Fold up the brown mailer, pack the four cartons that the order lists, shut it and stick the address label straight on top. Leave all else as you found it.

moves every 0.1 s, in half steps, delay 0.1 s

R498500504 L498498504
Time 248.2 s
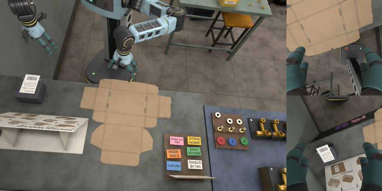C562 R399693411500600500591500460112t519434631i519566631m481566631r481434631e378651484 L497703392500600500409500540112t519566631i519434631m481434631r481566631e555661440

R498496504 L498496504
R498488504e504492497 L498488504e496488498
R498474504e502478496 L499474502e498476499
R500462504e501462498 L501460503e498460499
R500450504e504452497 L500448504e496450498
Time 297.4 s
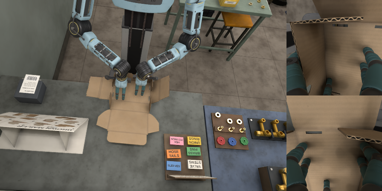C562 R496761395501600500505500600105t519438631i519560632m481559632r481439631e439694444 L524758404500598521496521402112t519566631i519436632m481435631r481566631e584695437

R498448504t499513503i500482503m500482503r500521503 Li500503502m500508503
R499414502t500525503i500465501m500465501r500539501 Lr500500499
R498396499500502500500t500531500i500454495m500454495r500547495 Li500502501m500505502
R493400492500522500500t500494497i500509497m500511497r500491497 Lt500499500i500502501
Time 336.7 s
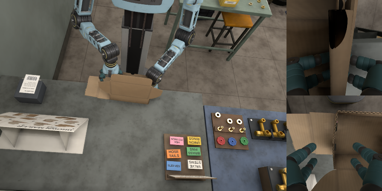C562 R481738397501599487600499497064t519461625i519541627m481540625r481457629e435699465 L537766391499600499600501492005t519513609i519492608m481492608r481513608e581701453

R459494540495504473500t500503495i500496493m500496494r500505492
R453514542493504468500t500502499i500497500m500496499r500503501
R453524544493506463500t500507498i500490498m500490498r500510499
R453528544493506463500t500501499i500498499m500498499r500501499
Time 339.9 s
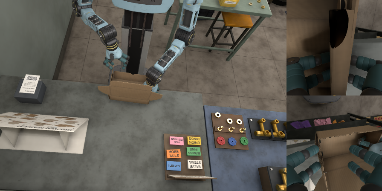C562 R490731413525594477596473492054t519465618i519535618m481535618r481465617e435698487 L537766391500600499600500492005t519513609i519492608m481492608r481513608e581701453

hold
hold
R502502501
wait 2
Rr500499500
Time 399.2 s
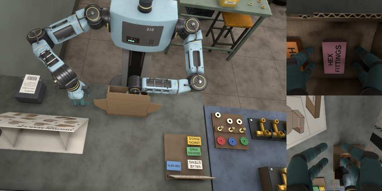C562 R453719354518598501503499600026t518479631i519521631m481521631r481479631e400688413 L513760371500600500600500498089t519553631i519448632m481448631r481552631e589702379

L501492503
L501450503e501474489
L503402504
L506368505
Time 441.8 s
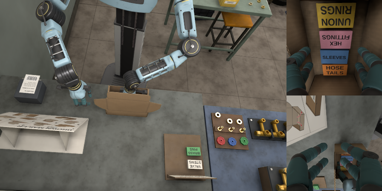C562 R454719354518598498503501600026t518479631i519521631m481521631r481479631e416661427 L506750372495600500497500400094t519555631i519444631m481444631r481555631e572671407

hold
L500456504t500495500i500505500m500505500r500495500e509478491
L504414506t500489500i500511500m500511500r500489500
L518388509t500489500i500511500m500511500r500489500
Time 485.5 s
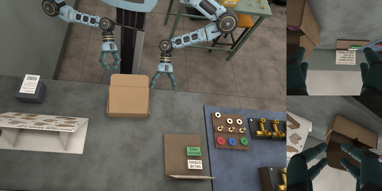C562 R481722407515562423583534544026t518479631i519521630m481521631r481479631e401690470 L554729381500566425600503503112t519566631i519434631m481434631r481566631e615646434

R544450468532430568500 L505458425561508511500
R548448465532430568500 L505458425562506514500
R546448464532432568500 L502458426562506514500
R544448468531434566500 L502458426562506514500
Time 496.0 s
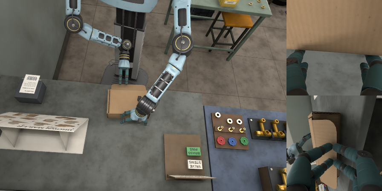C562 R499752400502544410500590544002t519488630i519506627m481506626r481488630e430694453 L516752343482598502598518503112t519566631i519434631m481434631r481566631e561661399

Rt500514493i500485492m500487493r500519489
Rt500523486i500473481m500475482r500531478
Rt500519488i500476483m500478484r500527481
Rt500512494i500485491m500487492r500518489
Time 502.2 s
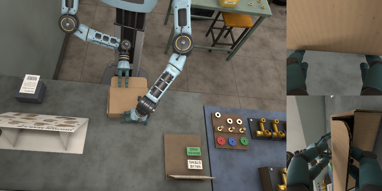C562 R499735385503536407499593536022t519481631i519519631m481519631r481481631e426689446 L516752343482598502598518503112t519566631i519434631m481434631r481566631e561661399

R499492484
R499496493502500501500
hold
hold
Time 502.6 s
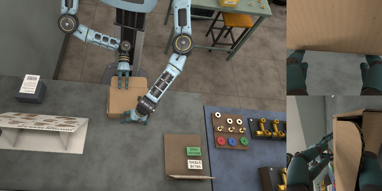C562 R499734383503537407499593537022t519481631i519519631m481519631r481481631e426688445 L516752343482598502598518503112t519566631i519434631m481434631r481566631e561661399

hold
R499502521 Li500501500
R498504541
R498502555509500500500
R498496559518500500500
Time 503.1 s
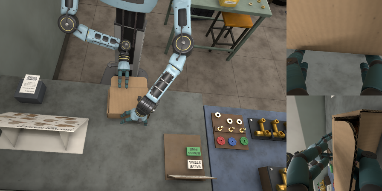C562 R499735388503539408499592539022t519481631i519519631m481519631r481481631e425689447 L516752343482598502598518503112t519566631i519434631m481434631r481566631e561661399

R497492558530500501500
R497490554539500501500
R499500544535500501500
R499516530526500501500
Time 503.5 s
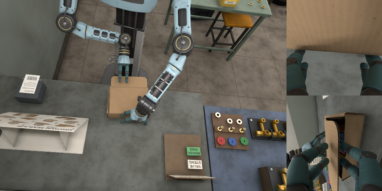C562 R498734397503556417499583556022t519481631i519519631m481519631r481481631e422689449 L516752343482598502598518503112t519566631i519434631m481434631r481566631e561661399

R499528521515500501500
R499534515511500501500
R498538513507500499500e504502502
R499538511504500500500 Li500499500
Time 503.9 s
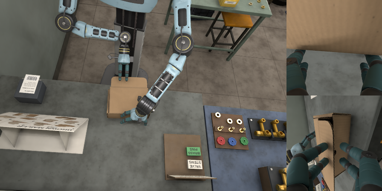C562 R498739400502562421498579562022t519480631i519519631m481519631r481480631e422690450 L516752343482598502598518503112t519566631i519434631m481434631r481566631e561661399

R500538509504500500500
R499538506t500501500
R499540506r500502499
R498540504503500499500 Li500501500
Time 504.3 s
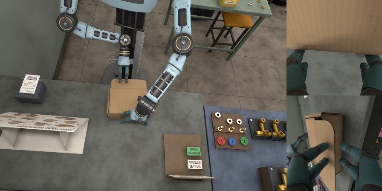C562 R498746401502563423498577563022t519480631i519519631m481519631r481480631e424691451 L516752343482598502598518503112t519566631i519433631m481434631r481566631e561661399

R500536496
R499532488t500501500
R499518484498500499500
R498506486497500501500
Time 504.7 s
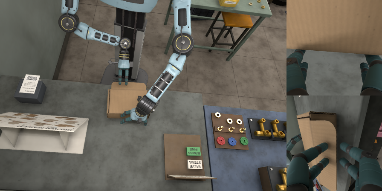C562 R498751400503564423499577564022t519481631i519519631m481519631r481481631e425692451 L516752343482598502598518503112t519566631i519434631m481434631r481566631e561661399

R499500488497500501500 Li500499500
hold
hold
Rt500499501r500499501
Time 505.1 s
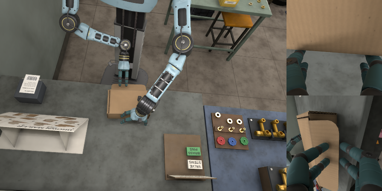C562 R498752398502563422498578563020t519482631i519519631m481519631r481483630e426692451 L516752343482598502598518503112t518566631i519434631m481434631r481566631e561661399

hold
Rt500498501r500498501
R497504496r500498501
R498510495498498499500 Lt500500501
R499514493494498499500r500497502
R499516488487500500500t500498501
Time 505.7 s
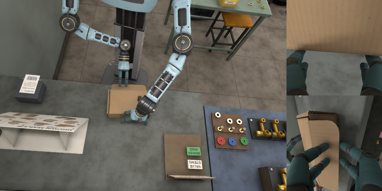C562 R498752398503562421498579562021t519482631i519519631m481519631r481482631e426692451 L516752343482598502598518503112t518566631i519434631m481434631r481566631e561661399

R499514488487500500500t500498501
Rr500498501 Li500498499
hold
Lt501499500
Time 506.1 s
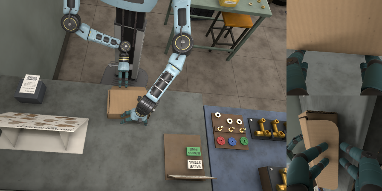C562 R499754397503556417498583556022t519481631i519519631m481519631r481481631e427693452 L516751343482598502598518503112t518567631i519435631m481434631r481566631e561661399

Rt500499500
hold
R499502493
R498496490500500500500
R499488488 Lt501499499i500497499
R498482486497500501500
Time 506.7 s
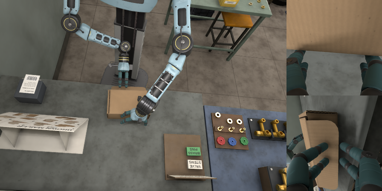C562 R499753397503556417499583556022t519481631i519519631m481519631r481482631e427693452 L516752342482598502598518503112t519566631i519434631m481434631r481566631e561661399

R499478488
R499476488496500500500t500501500r500496501
R500474491494500499500m500497499r500496501
R499474488492502498500m500496499
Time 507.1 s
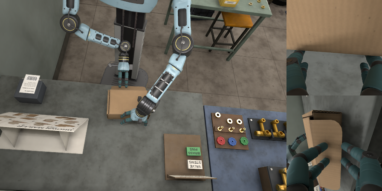C562 R499750396504555416498584555025t519481631i519522632m481522632r481481631e426692451 L516752342482598502598518503112t519565630i519434631m481434631r481566631e561661399

R500474487491502500500i500496499 Lt500500501
R500474487491502500500i500495499m500495499
R500476487491500500500 Lt500501501
R499484488i500495498m500494498
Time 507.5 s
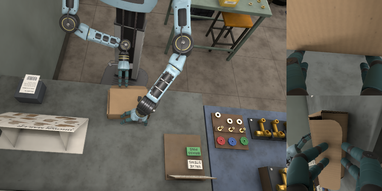C562 R499746395503552414499586552025t519481631i519521632m481522632r481481631e426692450 L516752342482598501598518503112t519566631i519434631m481434631r481566631e561661399

R498490490i500494498
Rm500493498
Rt500501499i500494498r500498500
Lt500499500
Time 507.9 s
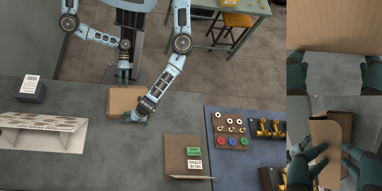C562 R499745394504550413498587550024t519480631i519521631m481521631r481480631e425691450 L516751342482598501598517503112t518567631i519434631m481434631r481566631e561661399

Rm500493498
R498494490i500494499
R497488488498500499500t500502500
R497482483m500493499r500500501
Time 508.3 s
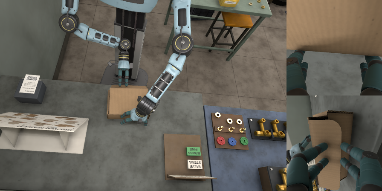C562 R499745394504550413498587550024t519480631i519520631m481520631r481479631e425691450 L516751342482598502598517504112t518566631i519434631m481434631r481566631e561661399

R497478479496500500500t500503500i500493499 Lt501500499i500498499
R498478477496500500500
R498478477494500499500m500492498r500500501
R498478477494500499500r500500501 Lt501500500
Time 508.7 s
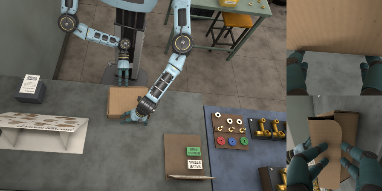C562 R499741391504547412498588547022t519481631i519519631m481519631r481480631e424690449 L516752342482598502598518504112t519566631i519434631m481434631r481566631e561661399

R498478477491500500500t500502500i500494498m500493498r500500501
R500478478489502499500i500498499m500497499
R500480476487502500500m500498499
R499486479i500499499r500498501
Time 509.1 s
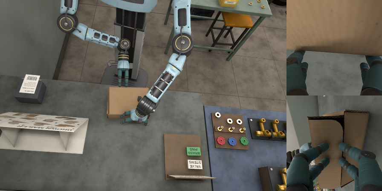C562 R499738388504543410499590543017t519483631i519516631m481516631r481482631e425690448 L516752342482598501598518504112t519566631i519434631m481434631r481566631e561661399

Rt500499500i500502500m500502500 Lt500501500
Rt500498501i500504501m500504501r500496502
hold
R499498502500500500500t500497501r500495502 L498498504500500500500
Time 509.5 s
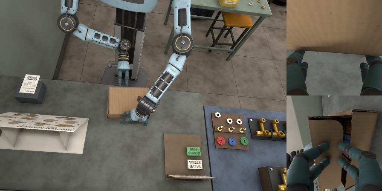C562 R499736387504540408498592540019t519483631i519518631m481518631r481483631e425689447 L516752342482598502598518504112t519566631i519434631m481434631r481566631e561661399

hold
R499500502
Rt500498500r500496501
hold
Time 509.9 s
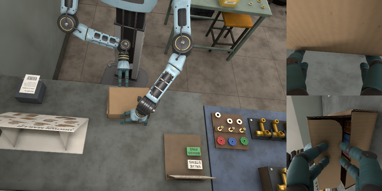C562 R499736387504540408499592540022t519481631i519519631m481519631r481481632e425689447 L516752342482598502598518504112t519566631i519434631m481434631r481566631e561661399

R498498495
R499492484493502501500t500500499 L499500506498502499500t500500501
R498486472488502501500r500497500 L498500508498504499500
R498484468488502501500t500501500
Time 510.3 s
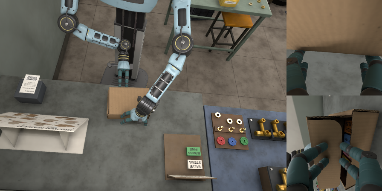C562 R499735385504536407498593536022t519480631i519519631m481519631r481481631e425689447 L516752342483598501598517503112t519567631i519434631m481434631r481566631e561661399

R497484470 Lt500499500i500498500
R498484472
R499484475503500499500r500498501
R498490481r500500501
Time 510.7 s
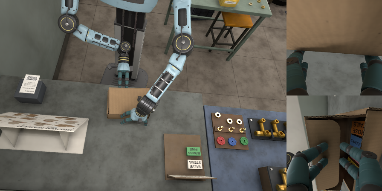C562 R499733381504535406498594535022t519481631i519519631m481519631r481478631e426688445 L516752342482598501598518503112t518566632i519433631m481434631r481566631e561661399

hold
Rr500501501 Li500500499
Rr500501501
Rr500501501
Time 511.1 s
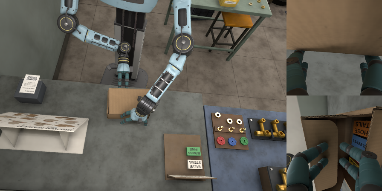C562 R499733380504536407499593536022t519481631i519519631m481519631r481480631e426688445 L516752342482598501598517503112t518566631i519433631m481434631r481566631e561661399

Rt500499500i500502500m500502500r500500501
R497496505t500487500i500514500m500514500r500486500 Lt500500499
R497492516t500477500i500523500m500524500r500472499 Li500500501
R496488527i500520500r500470498
R495484533t500488499r500476497
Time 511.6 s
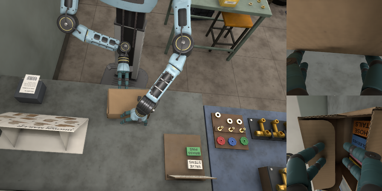C562 R499732382504536407499593536059t519461631i519537632m481537631r481459631e425688446 L516752342482598501598518503112t519566631i519433631m481434631r481566631e561661399

R494480535t500494500m500505500r500493499 Li500501500
R495478533m500502500r500504501 Li500502500
R494476531502502501500t500498500r500508501
R493472528506502501500t500500499
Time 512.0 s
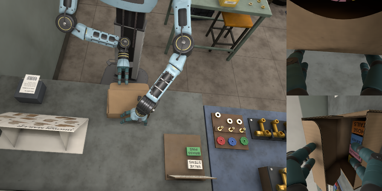C562 R498728387504536407499593536070t519455631i519542631m481542631r481454631e423688447 L516752343482598501598518502112t519566630i519433631m481434631r481566631e561661399

R492468521517502501500t500502500
R493464510530500501500r500502500
R494466499541500502500
R494468488550500502500
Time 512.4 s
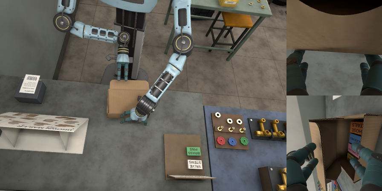C562 R497723390503550413498587550069t519457631i519542631m481542631r481457631e420687446 L516752343482598501598518502112t519566630i519434631m481434631r481566631e561661399

R494470484555500502500 Lt500500501i500502501
R498472481556500502500
R498472481556500502500
R498474481556500502500
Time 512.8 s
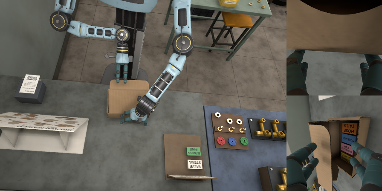C562 R496720386502575434497566575069t519457631i519542631m481542631r481457631e421683441 L516752343482598501598517502112t519566631i519434631m481434631r481566631e561661399

R498480486545500499500
R499488493
R498494499512500499500
hold
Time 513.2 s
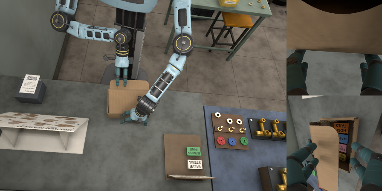C562 R496717385502587450497550586069t519457631i519542631m481542631r481457631e423680438 L516752343482598501598517502112t519566631i519435631m481434631r481566631e562661399

hold
hold
R497486501497500501500
R496476500496500500500
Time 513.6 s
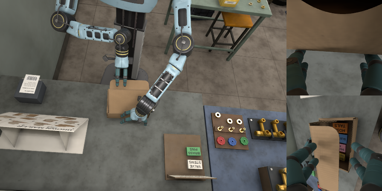C562 R496716385502587450497550586069t519457631i519542631m481542631r481457631e423680437 L516752343483598501598517502112t519566631i519435631m481434631r481566631e561661399

R494468495498500499500 Li500500499
R493470488504502500500 Li500499500
R495478478515500501500
R499488471526500501500
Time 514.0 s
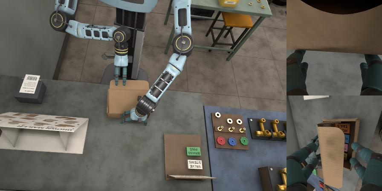C562 R495712382501588452497548588069t519457631i519542631m481542631r481457631e424678435 L516752343483598501598517502112t519566631i519434631m481434631r481566631e561661399

R500498467530500501500
R500504467531500499500
R500512476524500500500
R500520487518500500500
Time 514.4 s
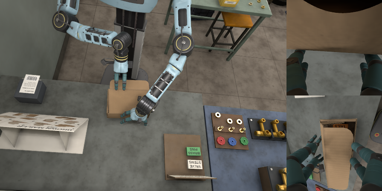C562 R495713377501595468497532595069t519457631i519542631m481542631r481457631e429675432 L516752343483598501598517502112t518566631i519434631m481434631r481566631e562660399

R498524495511500501500
R497526496507500499500 Li500500499
R497526496507500499500
R498526495506500501500
